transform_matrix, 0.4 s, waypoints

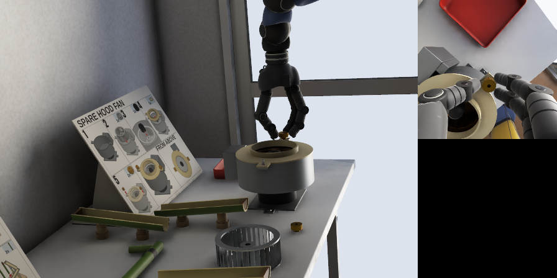R 749 -385 954, 0 -1 -100, -63 -77 1, 23, tips 0 -24 176, 15 21 178, -15 23 178. Base. Camera 38 1237 1412, 48 -84 -26, -87 -48 -9
matrix: 0.775 -0.632 0.000 0.749 -0.632 -0.775 -0.007 -0.385 0.004 0.006 -1.000 0.954; gripper: 0.023; thumb: 0.000 -0.024 0.176; index: 0.015 0.021 0.178; middle: -0.015 0.023 0.178
base: 0.000 0.000 0.000

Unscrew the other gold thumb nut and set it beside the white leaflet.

matrix: 0.132 -0.991 0.002 0.750 -0.991 -0.132 -0.009 -0.386 0.009 -0.001 -1.000 0.955; gripper: 0.032; thumb: 0.000 -0.027 0.176; index: 0.015 0.027 0.178; middle: -0.015 0.026 0.178
